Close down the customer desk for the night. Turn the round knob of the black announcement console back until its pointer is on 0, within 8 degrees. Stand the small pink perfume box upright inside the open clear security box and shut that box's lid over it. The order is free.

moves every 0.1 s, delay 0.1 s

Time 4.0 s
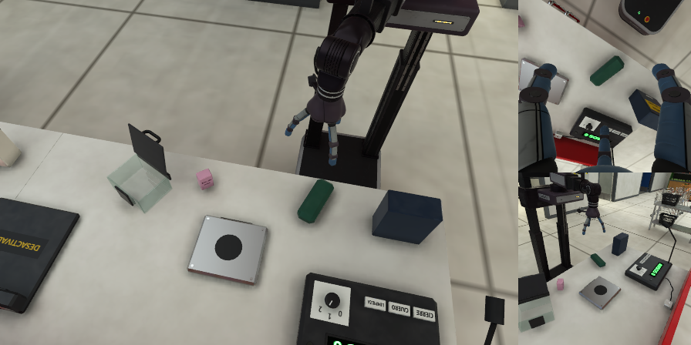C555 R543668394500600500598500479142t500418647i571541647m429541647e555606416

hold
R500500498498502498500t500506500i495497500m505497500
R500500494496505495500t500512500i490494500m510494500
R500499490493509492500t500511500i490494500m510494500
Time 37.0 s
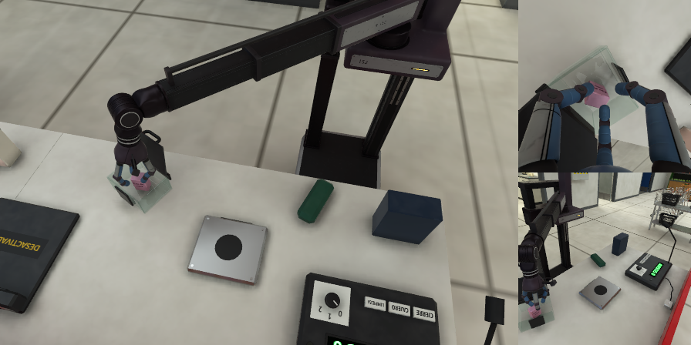C555 R410710389481597483403483516036t500474646i522513646m477513646e443651413

R520475461483503522500t500504500i496497500m504498500
R528472461483503522500t500504500i496497500m504498500
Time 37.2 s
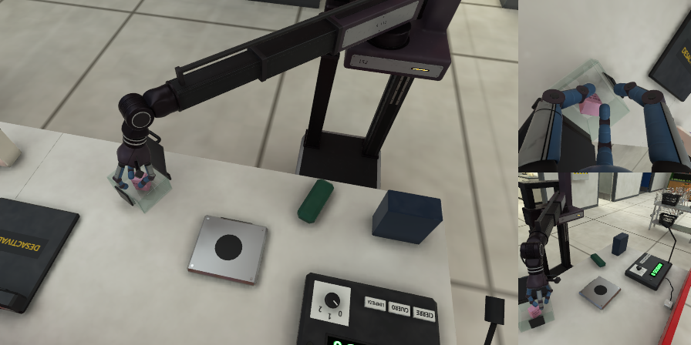C555 R410707384470592475405475519031t500477646i520512646m480512646e450651413

R540470466484503521500t500504500i496498500m504497500
R551470474484503519500t500504500i496498500m504497500
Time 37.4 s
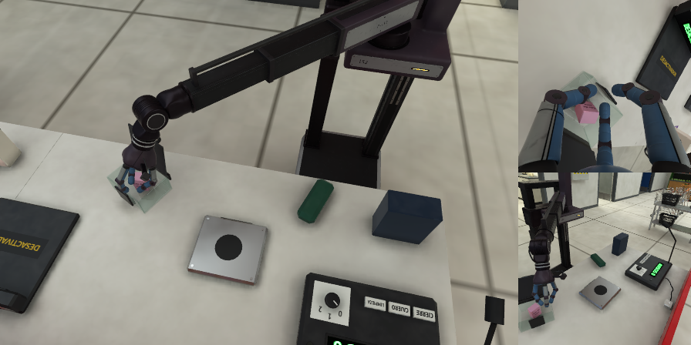C555 R414703378460586468409466524025t500479646i518510647m482511647e459651412

R560472488485503516500t500504500i496498500m504497500
R565475503487503512500t500504500i496498500m504498500
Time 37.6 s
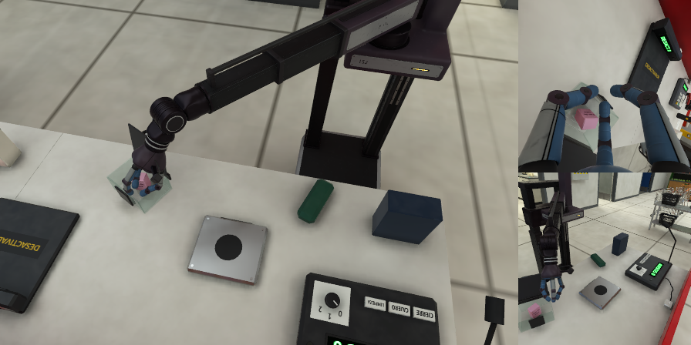C555 R420699373451578462413459528020t500482646i515509647m484509647e470651411

R564480521489502508500t500504500i496498500m504498500
R558485537491501505500t500504500i496497500m505498500
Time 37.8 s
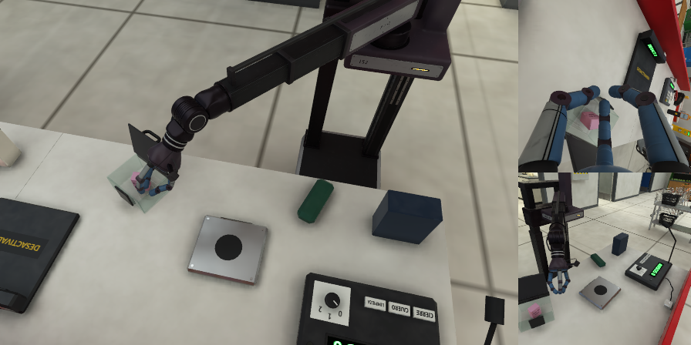C555 R429694371444571457417455533015t500484646i513508647m487508647e483651414

R547490552492500502500t500504500i496497500m505497500
R534494562493499499500t500504501i495497500m505497500
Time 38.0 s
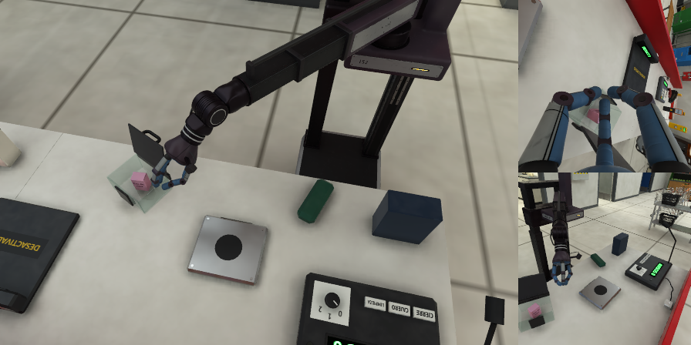C555 R439692376442567454419454536010t500487646i511506647m489506647e494651420

R516498569495499497500t500504501i495498500m505497500
R500501571496498495500t500505500i495497500m505497500
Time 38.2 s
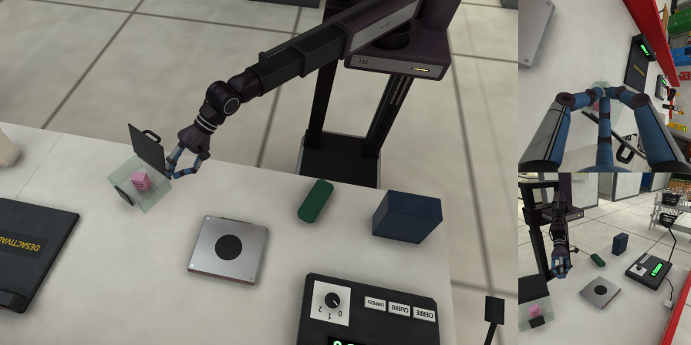C555 R445690384441565451419455537004t500489647i509505647m492505647e501651430

R485503565497498495500t500506499
R475504554498498495500t500505497i494497496m506496496
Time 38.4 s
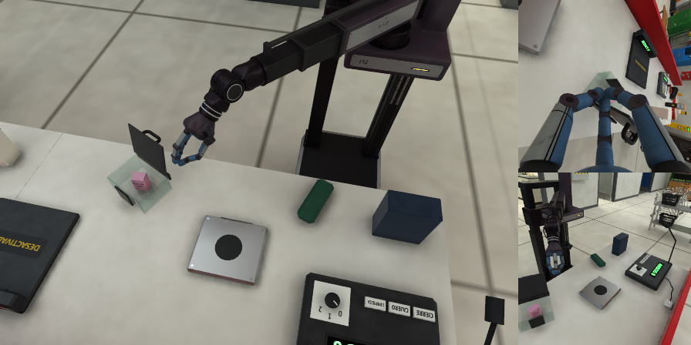C555 R446690395443564449418457538000t500491647i507504648m493504648e502651441

R470503535499499496500t500506498i492496496m507496496
R468503515m507496496
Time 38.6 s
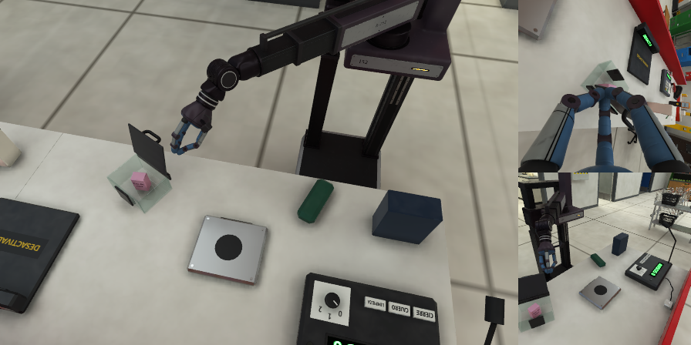C555 R443691404445565447416460538000t500492647i507504648m494504648e498651450

R470500496499500499500t500506498
R472498482t500505497
